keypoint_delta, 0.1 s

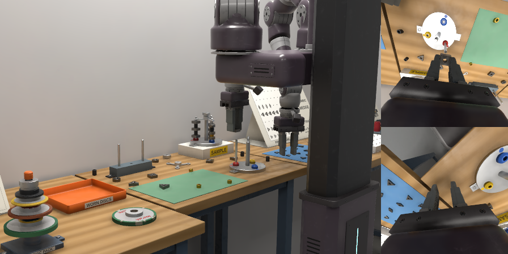R 340 393 1737, 0 100 0, -96 0 -27, 31. L 149 302 1707, 0 100 0, -71 0 -70, 25. Base. Camera 446, 0 17 98, 100 0 0

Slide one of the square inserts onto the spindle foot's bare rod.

R500500500 L501502498518500518482500483
